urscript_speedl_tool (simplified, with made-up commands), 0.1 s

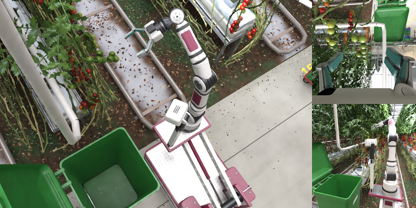R 9 1257 798, -80 41 -44, 48 -1 -88, 109. Camera 2789, 9 92 37, 100 -10 0

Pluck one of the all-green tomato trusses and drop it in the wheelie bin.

speedl(in_tool([-0.087, -0.030, 0.191, -0.02, -0.19, 0.02]), a=5)
rq_move(60)
